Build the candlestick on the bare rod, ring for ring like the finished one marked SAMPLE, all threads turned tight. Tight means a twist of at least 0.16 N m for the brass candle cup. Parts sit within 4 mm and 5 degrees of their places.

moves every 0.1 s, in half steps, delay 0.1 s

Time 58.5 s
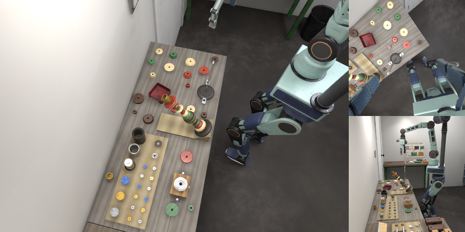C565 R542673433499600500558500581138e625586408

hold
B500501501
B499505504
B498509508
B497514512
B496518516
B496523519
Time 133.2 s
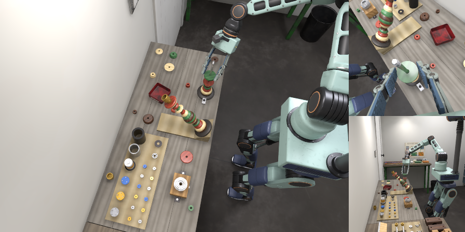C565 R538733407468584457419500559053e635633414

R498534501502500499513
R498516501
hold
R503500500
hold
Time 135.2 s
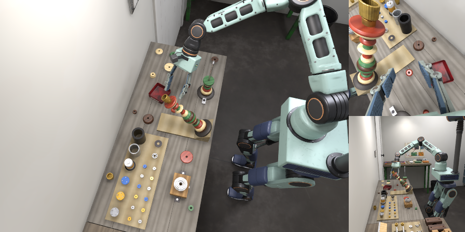C565 R497733385469585457419501559063e597635412

R420560466
R423564464
R426566461
R433568461
R443568466
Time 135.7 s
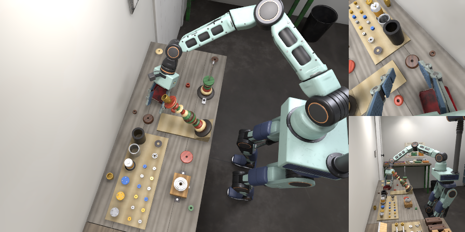C565 R473751373469585457419501559063e575650408

R459554477
R477538487
R491518495
R499506498
hold
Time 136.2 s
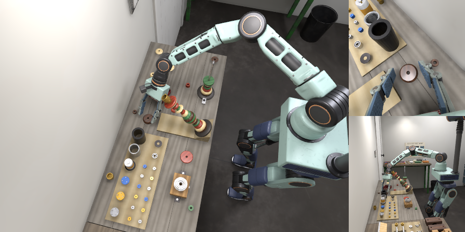C565 R465762368469585457419500559063e564660403

hold
R500510500
R500520500
R500526500
R501524502
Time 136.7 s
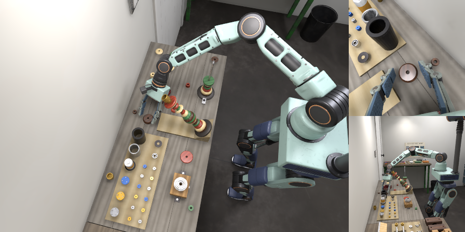C565 R466764368469585457419500559063e564661403

R501516502
R498506501
hold
hold
R502500499500500500477
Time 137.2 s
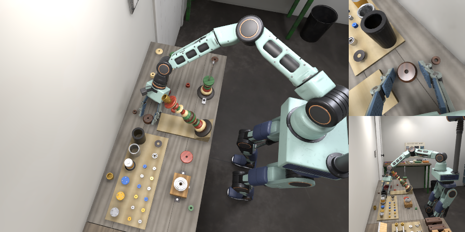C565 R465768369468585457419500559063e563664403

hold
hold
hold
hold
hold
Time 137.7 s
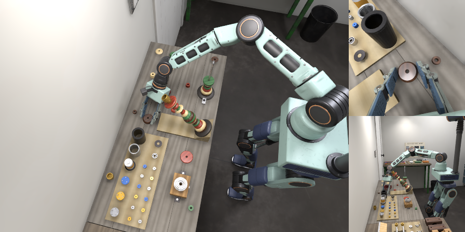C565 R466767368468585457419500559051e563664403

R500500500
R504486502
R511468507
R525444516
R542430521
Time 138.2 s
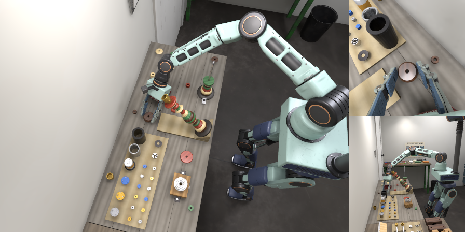C565 R467763370468585457420500559051e565661404

R555420528
R560420531
R562422533e570446521
R562422533e573452519
R564424533
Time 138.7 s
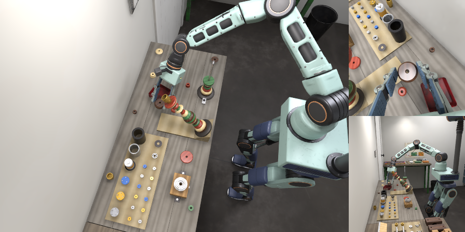C565 R483741378468585458420499560051e581643409

R564424533
R564424533
R562424533
R562424533
R563426532
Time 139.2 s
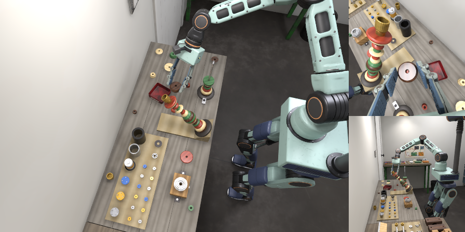C565 R500720387468585458420499560051e602629410

R564426533
R566426535
R568430535
R573436537
R579452542
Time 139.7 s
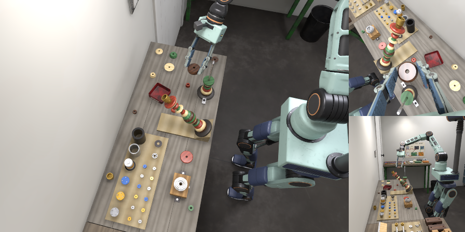C565 R517702395468585458420499560051e621618405

R580472544e567498491
R572498540
R558524531
R531532516
R509528505
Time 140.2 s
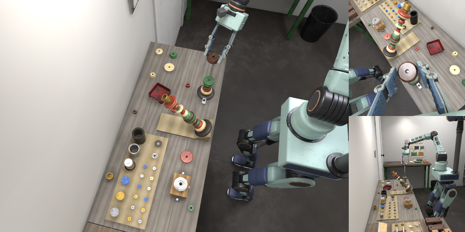C565 R538699406468585457419500559051e638618403

R501522502
R500518500
hold
hold
R498502501
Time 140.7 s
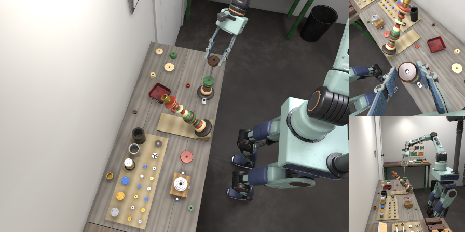C565 R538703406469585457419500559051e638619404

hold
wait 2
R500510500
R500522500
R500536500
R500548500
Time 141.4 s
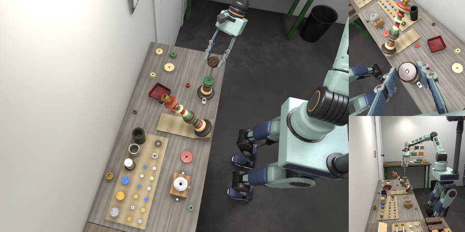C565 R538706407469585457419500559051e638620405

R498562501
R500572500
R500574500
R500574500
R500568500
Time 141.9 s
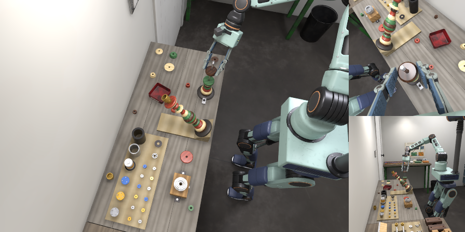C565 R538723407469585457419500559051e636628411

R500562500
R500546500
R500530500500500500513
R500514500
hold
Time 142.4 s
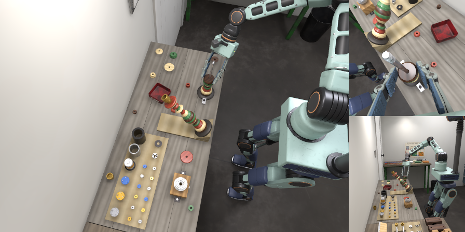C565 R538737407469585457419500559051e634635415

R500500500
hold
hold
R507492512500502500500
R511482527500506500500
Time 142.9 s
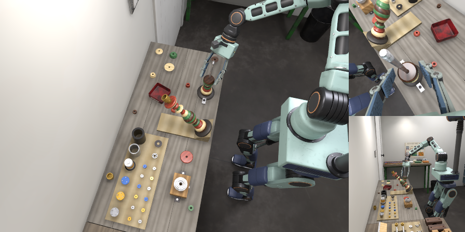C565 R538738407468585457419500559064e634635415

R507476551500510500500e518500496
R497476571500516500497e508508501
R479488580500520500500e489514509
R462502578500522500495e473520514
R450514572500526500500e462524517
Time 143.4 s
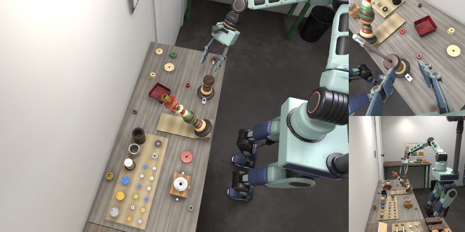C565 R538733422463585461427500568061e635636415

R445520569502528499500e458524515
R441524564502528499500
R439526561501528502500
R442526559501530502500
R443528560503530500500
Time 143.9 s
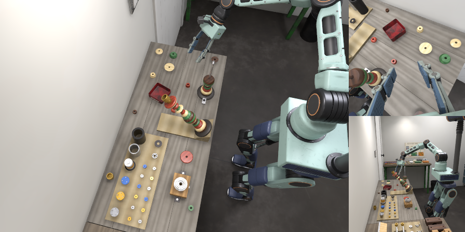C565 R521739442455584472448501585059e623644420

R442534559502530499500
R442538559501528502500
R443544557501526502500
R445550556503526500500
R446556551503524500500
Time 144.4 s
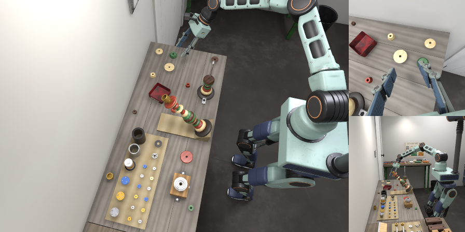C565 R506749458449584484472501596059e609654422

R453556544503520500500
R469550532503514500500
R484536515501508502500
R494520505
hold
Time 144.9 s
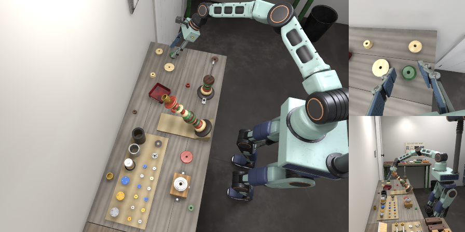C565 R497762466447584491485501599059e596667421

hold
hold
R501510502
R500520500
R500526500
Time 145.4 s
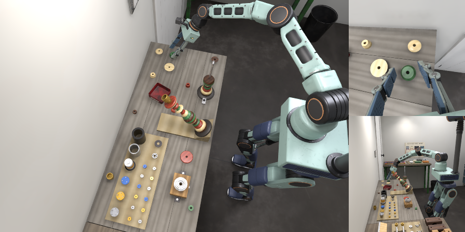C565 R497763466447584492485500599059e596668421

R500522500500500500493
R500514500
R500508500
hold
hold
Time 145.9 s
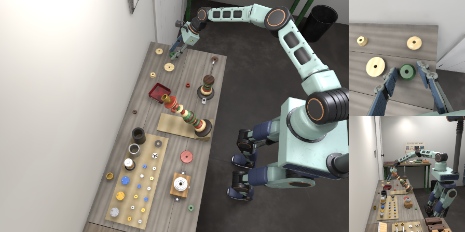C565 R497767466447584492485500599052e595671421

R500502500500500500478
hold
R500502497
hold
hold
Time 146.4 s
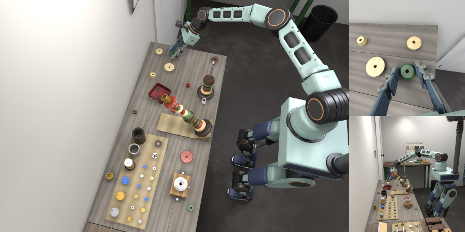C565 R497767466447584492485500599042e595671421

hold
R500500497
R503486495499498498500
R505468491500496500500
R515444480500492500500
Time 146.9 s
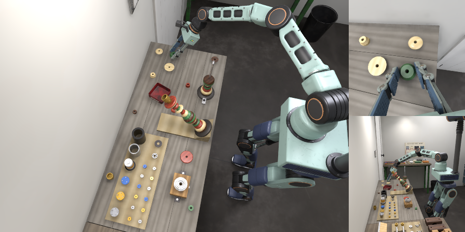C565 R497766466447585491484500599041e596670421

R524426466500486500500
R532418457500480500500e548434500
R534418453499478498500e549442497
R536420451497476500500e543446494
R534424450497474500500e540448489
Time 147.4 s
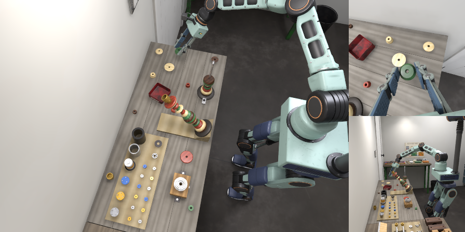C565 R505745455449585484469499595041e606653421

R533424451498474501500e537452489
R533424451499474498500e533456487
R534426450499472498500
R534428450497472500500
R534426450498472501500
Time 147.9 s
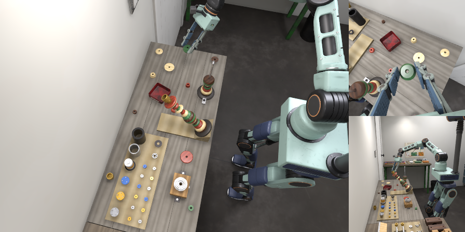C565 R514727443454585474449499586041e617640418

R535424447498472501500
R535426447499474498500
R536426446499474498500
R538430442497476500500
R541434439497478500500
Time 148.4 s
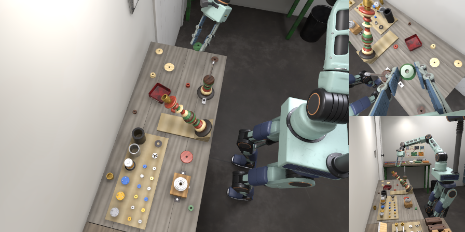C565 R525705427463585463428499570041e624628412

R546448433497482500500
R547466427499484498500e545468470
R543498435
R536524449498496501500
R519530472
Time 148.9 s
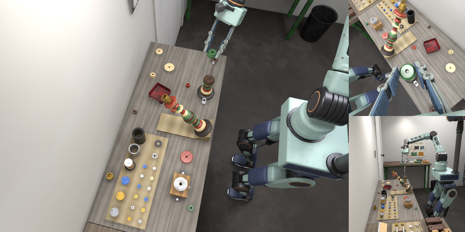C565 R537697409468585458420500560041e635617403

R505526491
R500522500
R500518500
R500510500
hold
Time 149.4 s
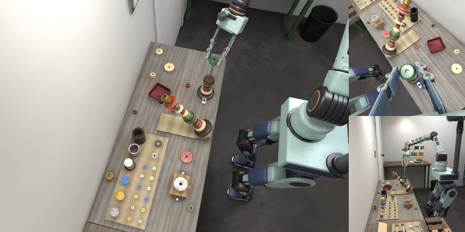C565 R538703407468585457419500559041e638619404

hold
hold
R500512500
R500526500
R500544500
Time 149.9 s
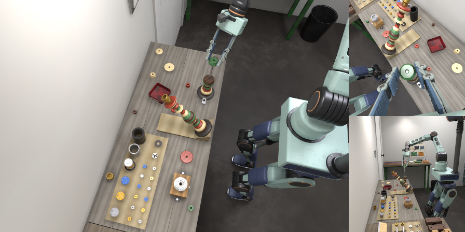C565 R538705406468585457420500559041e638619404

R498560501
R498574501
R498580501
R498578501502500499500
R498572501
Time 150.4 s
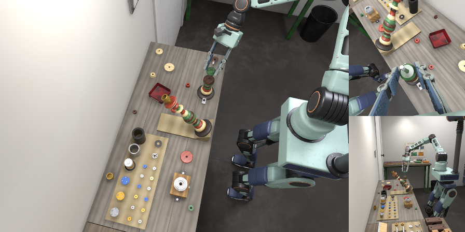C565 R538723407468584457419500559041e636627410

R498556501
R498538501500500500513
R498518501
R501506502
hold
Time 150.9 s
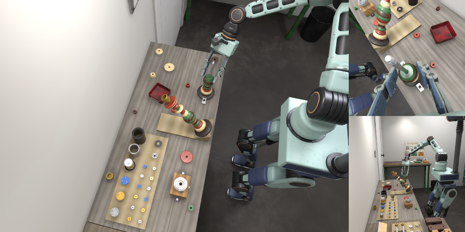C565 R538735407468585457419500559055e634633414

hold
hold
R491492489502504499500
R481482476502508499500
R466474460503514498500
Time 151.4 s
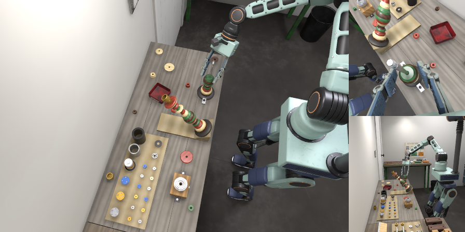C565 R537734405468585458421500561055e633632413

R450470456505520496497
R436474464505524496500
R428482480505528496494
R426492497505530493500
R430500515505530493500
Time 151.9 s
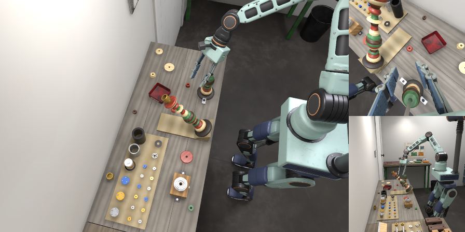C565 R521727397463588469436500577049e622620406

R434504526505530493500e435490485
R439508533505532493500
R443514537505532493500
R446518538505532493500
R450522540504534492500
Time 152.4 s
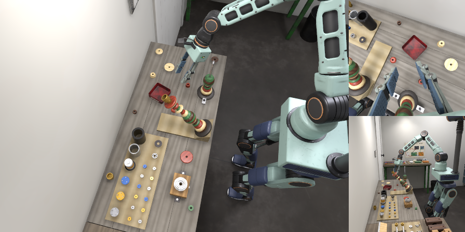C565 R504730405463591484461500592049e603617401

R451524538504532492500
R453530537504532492500
R454534536504532492500
R454536536502532493500
R454538536501532492500
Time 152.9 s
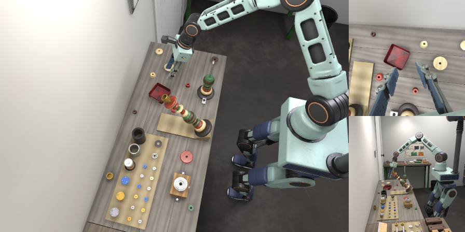C565 R490737415467594496491501600049e584621397

R454542536501532492500
R452546536501532492500
R451550538501530492500
R451552538501528494500
R450556540501528494500
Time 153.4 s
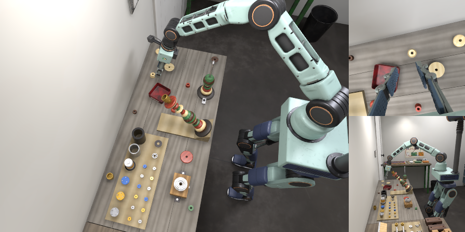C565 R477750425475597504520501598048e565635393

R453556537501524494500
R466546524500516497500
R481534515500510500500
R492516506
hold
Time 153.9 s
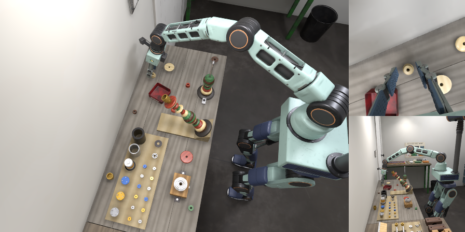C565 R468762432480598507536501593049e553656391

hold
hold
R501510502
R501520502
R500526500
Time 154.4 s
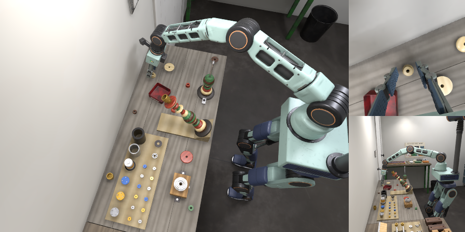C565 R468762432479598507536501593049e553657391

R498522501500500500493
R500516500
R500508500
hold
R499502498500500500478
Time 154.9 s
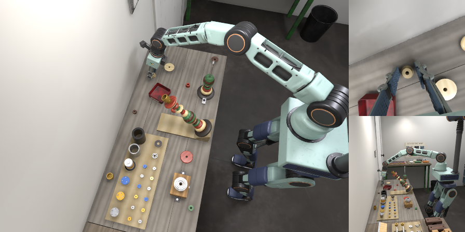C565 R468767432480598507536501593042e552660391

hold
hold
hold
hold
hold
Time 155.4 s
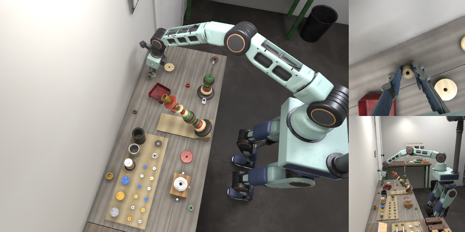C565 R468767432480598507536500593030e552660391

R502498499
R506484498
R513466497
R528440490
R546422484
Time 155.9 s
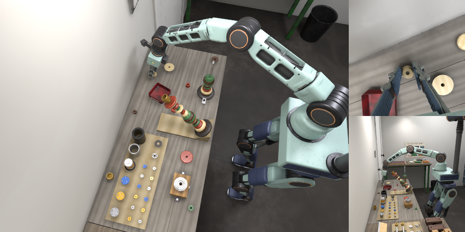C565 R470762431479598507536501593030e553656391

R558414480e550396499
R563414476e556400494
R563414476e556406487
R564414475e558412480
R564416475e560418476
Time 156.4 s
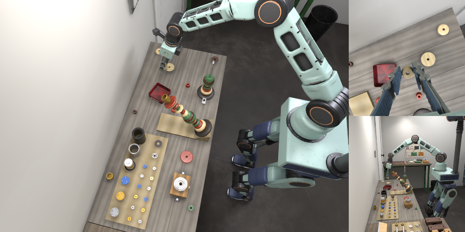C565 R486739425479597508536500593030e567627389

R567418475e562424472
R567416475e564428468
R567418475e566434464
R566418474e565438459
R569418474e566442451
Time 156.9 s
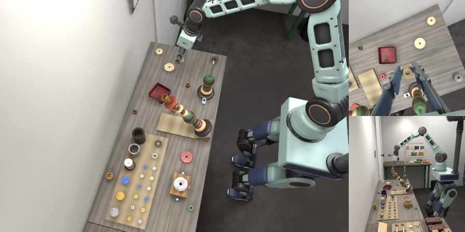C565 R502718419479597508536500593030e585606380

R570420473e565448444
R573424473e564452439
R579436471e562456433
R584456467
R578488469
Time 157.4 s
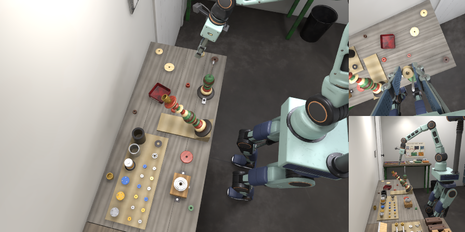C565 R523698411479597508536500593030e604591364

R564516475
R537530486
R512528496
R501522502
R500518500
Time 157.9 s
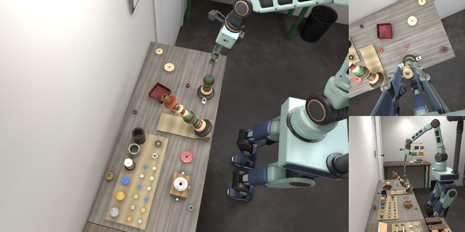C565 R537701406479598507536500593030e610587354

R502510499
hold
hold
R498510501
R498522501
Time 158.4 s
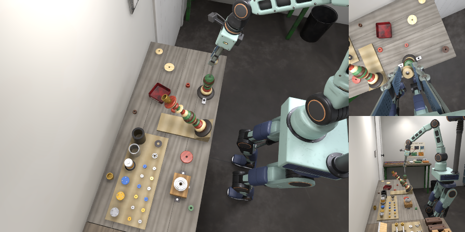C565 R537703406480598507536500593030e610587356

R500538500
R500552500
R500566500
R500572500
R500570500
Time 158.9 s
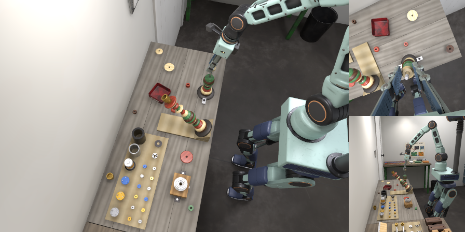C565 R536717406480598507536501593030e606590363

R500564500
R500548500
R500532500502500499514
R500514500
R500504500
